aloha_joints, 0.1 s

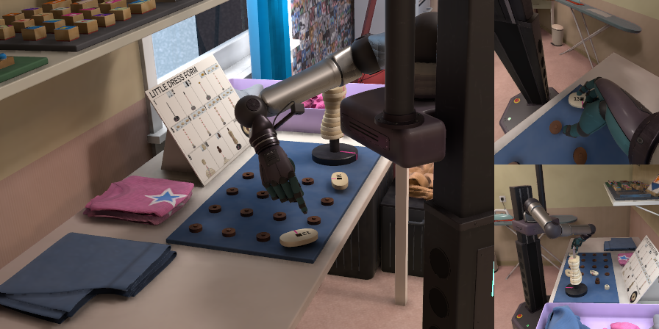R joints 10 106 73 101 -66 82 -63, 217 231 90, -15 -39 -91, -93 36 0, 50, tips 14 3 124, 15 91 125, 7 43 74, -10 40 66, -22 39 59. Torso joints 793. Base. Camera -1131 863 783, 87 -33 -37, -38 -92 -7
[0.172, 1.855, 1.278, 1.764, -1.151, 1.436, -1.100, 0.52, 0.014, 0.003, 0.124, 0.015, 0.091, 0.125, 0.007, 0.043, 0.074, -0.010, 0.040, 0.066, -0.022, 0.039, 0.059, 0.793, 0.000, 0.000, 0.000]

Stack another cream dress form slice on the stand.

[-0.030, 1.905, 1.266, 1.700, -1.197, 1.447, -1.155, 0.52, 0.014, 0.003, 0.124, 0.015, 0.091, 0.125, 0.007, 0.043, 0.074, -0.010, 0.040, 0.066, -0.021, 0.039, 0.059, 0.792, 0.000, 0.000, 0.000]
